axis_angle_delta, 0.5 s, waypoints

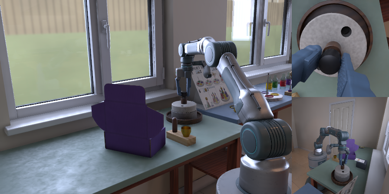R 726 -98 151, 0 0 -100, -34 -94 0, 30. Base. Camera -608 656 516, 91 -34 -24, -36 -93 -3

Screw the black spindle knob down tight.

position: -0.3 0.3 0.0; rotation: 0.03 0.00 -1.00 17.4; gripper: 2.4
base: 0.0 0.0 0.0
